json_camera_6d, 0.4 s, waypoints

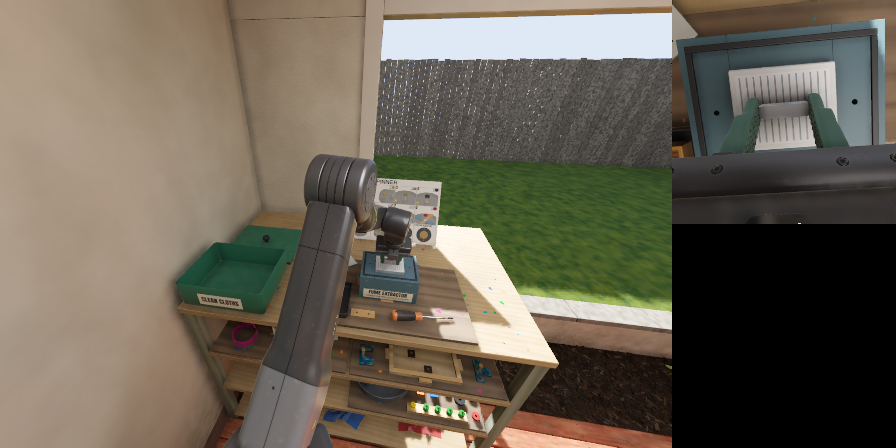R 194 130 925, 7 60 79, 99 8 -15, 43. Camera 1577, 0 -86 -52
{"arm": {"position": [0.194, 0.130, 0.925], "rotation": [0.156, -0.793, 0.589, 0.985, 0.084, -0.148], "gripper": 0.043}}

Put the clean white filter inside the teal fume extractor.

{"arm": {"position": [0.194, 0.156, 0.941], "rotation": [0.141, -0.791, 0.596, 0.988, 0.072, -0.138], "gripper": 0.038}}
